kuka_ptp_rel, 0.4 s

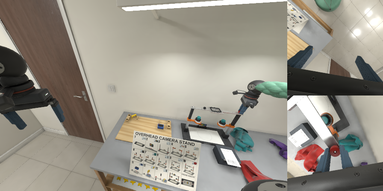R joints 44 106 -60 92 101 -75 127, 477 -910 325, 0 0 -100, 66 -75 0, 24. L joints 107 64 -82 136 -68 100 -106, 499 252 538, 0 0 -100, 0 100 0, 110. Torso joints 864. Base. Camera 145 -30 798, 83 -25 -50, -29 -96 0

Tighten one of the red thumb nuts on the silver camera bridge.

R: PTP_REL {A1 0.00, A2 0.03, A3 -0.01, A4 0.04, A5 0.08, A6 -0.07, A7 0.00}
R: GRIP(35.8)
L: PTP_REL {A1 0.00, A2 0.05, A3 0.00, A4 0.02, A5 0.00, A6 -0.01, A7 -0.03}
